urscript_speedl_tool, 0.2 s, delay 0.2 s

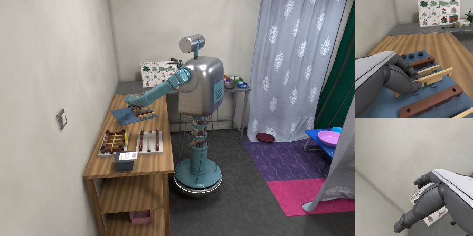R -83 618 2375, -95 -7 30, 31 -11 95, 96, tips 15 -12 123, 21 106 124, 4 106 125. L -354 948 2001, 50 82 28, 48 0 -88, 1, tips 15 -38 124, 21 -54 125, 4 -54 126. Base. Camera 1020, -1 47 88, 100 1 0

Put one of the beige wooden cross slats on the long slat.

speedl(in_tool([0.000, 0.000, 0.000, 0.00, 0.00, 0.00]), a=5) # right
rq_move(0) # right
set_thumb([0.000, 0.000, 0.000]) # right
set_index([0.000, 0.000, 0.000]) # right
set_middle([0.000, 0.000, 0.000]) # right
speedl(in_tool([-0.012, 0.209, -0.077, -0.11, -0.01, 0.16]), a=5) # left
rq_move(255) # left
set_thumb([-0.002, 0.000, 0.005]) # left
set_index([0.000, 0.000, 0.000]) # left
set_middle([0.000, 0.000, 0.000]) # left
set_base([0.000, 0.000, 0.00])
